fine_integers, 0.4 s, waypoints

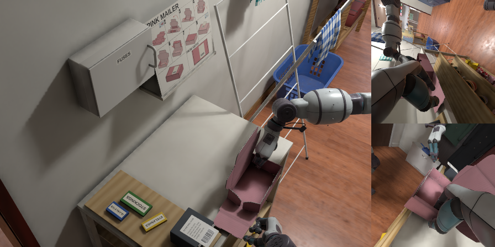R 585 -158 814, 14 0 -99, -2 100 0, 0, tips 20 42 153, 25 70 153, 9 56 78. L 449 166 850, 67 9 -74, -7 100 6, 8, tips 22 -38 153, 23 -78 155, 9 -55 93. Base. Camera 249 825 2094, 41 -55 -73, -80 -60 0
58527,-15810,81361,-365,30040,25,28,2006,4220,15276,2492,6967,15273,914,5609,7796,44867,16592,85048,-512,24073,1088,833,2167,-3776,15340,2349,-7843,15505,854,-5456,9269,0,0,0

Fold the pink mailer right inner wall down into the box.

58514,-15864,81706,-350,30041,61,1404,2050,3101,15255,2233,8342,15380,915,5456,8343,44889,16567,85050,-513,24077,1089,812,2141,-3787,15333,2326,-7812,15497,876,-5461,9265,0,5,-1
